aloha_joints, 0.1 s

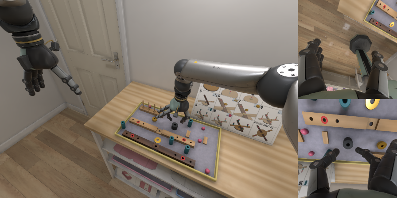R joints 102 9 -115 67 -73 19 69, 631 -81 78, 0 0 -100, 19 98 0, 41, tips 0 -30 145, 23 103 129, 0 29 146, -23 103 129. L joints -15 143 25 103 -76 49 -141, 470 367 355, 0 0 -100, 0 -100 0, 126, tips 0 76 145, 23 -74 147, 0 -74 147, -23 -74 147. Torso joints 729. Base. Camera 140 11 616, 77 9 -64, 11 -99 0
[-0.262, 2.497, 0.435, 1.796, -1.319, 0.855, -2.462, 1.00, 0.000, 0.076, 0.145, 0.023, -0.074, 0.147, 0.000, -0.074, 0.147, -0.023, -0.074, 0.147, 1.776, 0.166, -2.005, 1.165, -1.275, 0.338, 1.197, 0.33, 0.000, -0.030, 0.145, 0.023, 0.103, 0.129, 0.000, 0.029, 0.146, -0.023, 0.103, 0.129, 0.729, 0.000, 0.000, 0.000]

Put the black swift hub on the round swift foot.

[-0.259, 2.496, 0.435, 1.798, -1.319, 0.855, -2.461, 1.00, 0.000, 0.076, 0.145, 0.023, -0.074, 0.147, 0.000, -0.074, 0.147, -0.023, -0.074, 0.147, 1.760, 0.165, -2.005, 1.168, -1.265, 0.323, 1.204, 0.37, 0.000, -0.033, 0.145, 0.023, 0.102, 0.129, 0.000, 0.031, 0.146, -0.023, 0.102, 0.129, 0.729, 0.000, 0.000, 0.000]
